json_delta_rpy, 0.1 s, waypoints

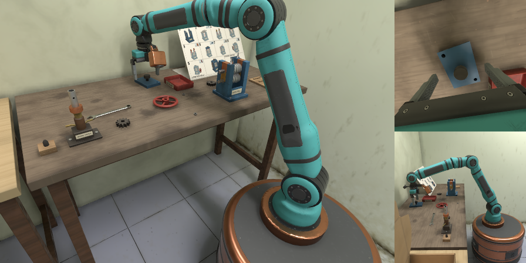R 669 557 845, 0 0 -100, 47 -89 0, 110. Base. Camera -460 532 1257, 81 -18 -55, -18 -98 4

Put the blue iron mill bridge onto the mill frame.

{"arm": {"position": {"x": 0.6, "y": -0.9, "z": -28.5}, "rotation": {"roll": 0.1, "pitch": 0.2, "yaw": -0.2}}, "base": {"forward": 0.1, "left": -0.4, "turn_left": 0.0}}
